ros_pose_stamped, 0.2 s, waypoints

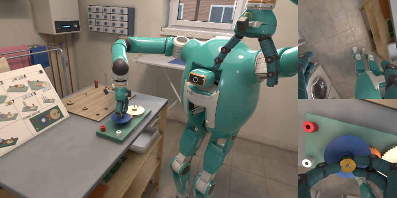R 458 -194 74, 0 2 -100, -75 -66 -1, 20, tips 0 -19 128, 12 19 131, -12 16 130. L 395 279 405, 0 0 -100, 0 -100 0, 126, tips 0 75 145, 12 -74 147, -12 -74 147. Base. Camera 899 483 540, -61 -67 -42, -76 65 5
right_pose: {position: {x: 0.4575, y: -0.1944, z: 0.0743}, orientation: {x: -0.911, y: 0.412, z: 0.006, w: 0.008}}
right_gripper: {position: 0.0195}
right_thumb: {thumb_x: 0.0000, thumb_y: -0.0192, thumb_z: 0.1283}
right_index: {index_x: 0.0115, index_y: 0.0188, index_z: 0.1306}
right_middle: {middle_x: -0.0115, middle_y: 0.0160, middle_z: 0.1302}
left_pose: {position: {x: 0.3947, y: 0.2788, z: 0.4047}, orientation: {x: 1.000, y: 0.000, z: 0.001, w: 0.001}}
left_gripper: {position: 0.1261}
left_thumb: {thumb_x: 0.0000, thumb_y: 0.0751, thumb_z: 0.1454}
left_index: {index_x: 0.0115, index_y: -0.0741, index_z: 0.1465}
left_middle: {middle_x: -0.0115, middle_y: -0.0741, middle_z: 0.1465}
base: {forward: 0.0000, left: 0.0000, turn_left: 0.000}

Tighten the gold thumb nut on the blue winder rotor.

right_pose: {position: {x: 0.4589, y: -0.1942, z: 0.0744}, orientation: {x: -0.818, y: 0.575, z: 0.010, w: 0.006}}
right_gripper: {position: 0.0046}
right_thumb: {thumb_x: 0.0000, thumb_y: -0.0052, thumb_z: 0.1203}
right_index: {index_x: 0.0115, index_y: 0.0043, index_z: 0.1237}
right_middle: {middle_x: -0.0115, middle_y: 0.0021, middle_z: 0.1232}
left_pose: {position: {x: 0.3951, y: 0.2791, z: 0.4045}, orientation: {x: 1.000, y: 0.000, z: 0.001, w: 0.002}}
base: {forward: 0.0002, left: 0.0001, turn_left: 0.000}
